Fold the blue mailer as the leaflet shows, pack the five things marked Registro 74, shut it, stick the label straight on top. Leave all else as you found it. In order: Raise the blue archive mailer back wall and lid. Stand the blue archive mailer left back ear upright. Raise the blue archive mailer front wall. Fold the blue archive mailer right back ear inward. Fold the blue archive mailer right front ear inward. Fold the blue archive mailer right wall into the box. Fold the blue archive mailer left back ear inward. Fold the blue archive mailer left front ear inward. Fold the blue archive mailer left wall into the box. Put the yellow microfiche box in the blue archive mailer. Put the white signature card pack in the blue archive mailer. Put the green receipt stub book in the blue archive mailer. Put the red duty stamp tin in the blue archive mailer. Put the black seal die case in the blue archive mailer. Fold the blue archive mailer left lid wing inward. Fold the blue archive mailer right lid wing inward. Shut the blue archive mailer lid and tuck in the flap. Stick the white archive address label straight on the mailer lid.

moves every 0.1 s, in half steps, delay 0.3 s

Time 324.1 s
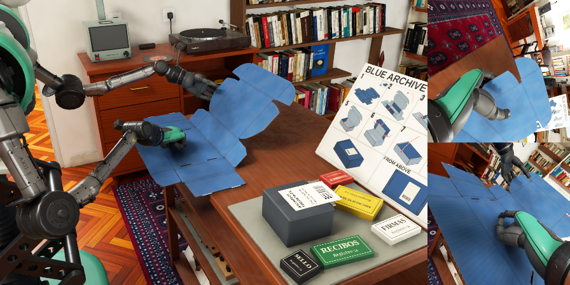C527 R466640515517594528553467578000t533578594i529610621m505540564r490538559l478537554e412615405 L503606572578507438453441434070t515495624i521411625m504410625r488410621l473410609e374603560

hold
hold
hold
L494504496509512504500t500503500i500497500m500498500r500497500l499497499
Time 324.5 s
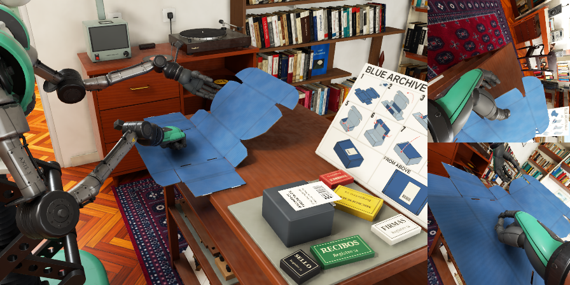C527 R466640515518594528553467578000t533578594i529610621m505540564r490538559l478537554e412615405 L499607585579507439457435437070t515495624i521411625m504410625r488410621l473410609e373599565

L487506493517524507500m500497500l499496499
L482506491521532510500t500503500
L483508488521532510500m500499500
L484508490521532512500
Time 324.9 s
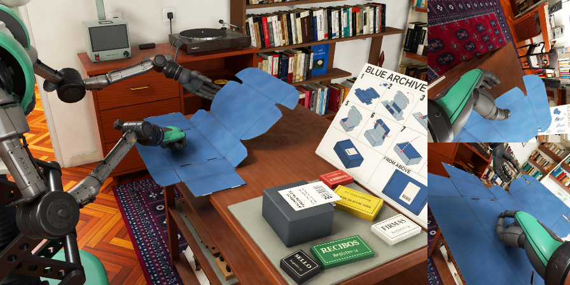C527 R466640515517594528553467578000t533578594i529610621m505540564r490538559l478537554e412615405 L498608584576511436455437437072t515497624i521409625m504409625r488409622l473408608e373599565

L484508490523532511500
L483508488523532511500
L483508488521532510500
L485506487521532510500
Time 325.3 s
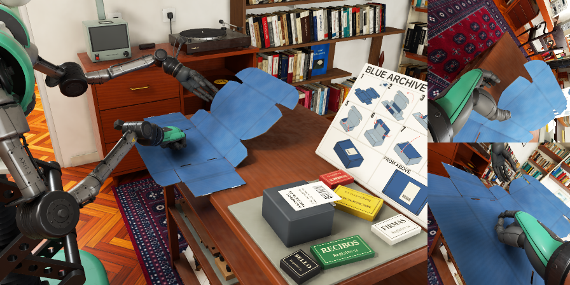C527 R466640515518594528553467578000t533578594i529610621m505540564r490538559l478537554e412615405 L494610582559526423446443439075t515499624i521408625m504408625r488407621l472406607e374595569

L485508487521532512500
L485508487523532511500
L485508487522532509500
Ri498486504 L484508486521530510500
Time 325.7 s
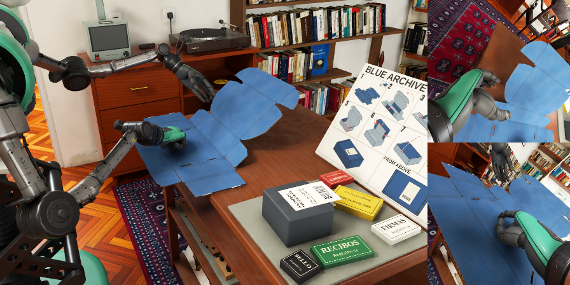C527 R466640515518595528553467578000t533578594i529610621m505540564r490538559l478537554e412615405 L490612579539542418436448444076t515499624i521408625m504408625r488407621l472406607e377590571

L484514486521530512500
L487526487521528510500
L490542485517526507500
L498542470509516504500
